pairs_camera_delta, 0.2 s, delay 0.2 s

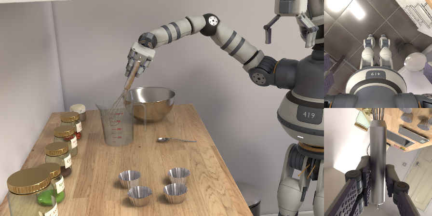R -90 -121 1274, -15 54 -83, 91 40 9, 19. L 388 -193 1208, 4 95 31, -77 -17 62, 120. Camera 534, -4 -95 -31

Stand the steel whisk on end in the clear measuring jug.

R: position x=-2 y=+41 z=+15 rotation rx=+0.1 ry=+0.1 rz=+0.0 grip=-19 | L: position x=+0 y=+0 z=+0 rotation rx=+0.0 ry=+0.0 rz=-0.1
